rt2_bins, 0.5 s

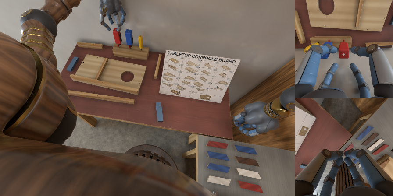R 452 -318 209, 0 0 -100, -99 -17 0, 11, tips 0 -15 179, 16 0 179, 0 16 179, -16 0 179. L 777 564 259, 0 0 -100, -85 52 0, 68, tips 0 44 179, 44 0 179, 0 -44 179, -44 0 178. Base. Camera 95 26 877, 41 18 -90, 41 -91 0

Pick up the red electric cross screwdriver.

0 128 128 128 128 128 128 240 128 128 128 128 128 128 128 128 128 128 128 128 128 126 103 128 128 128 166 128 128 128 128 128 128 128 128 128 128 128 128 128 128 128
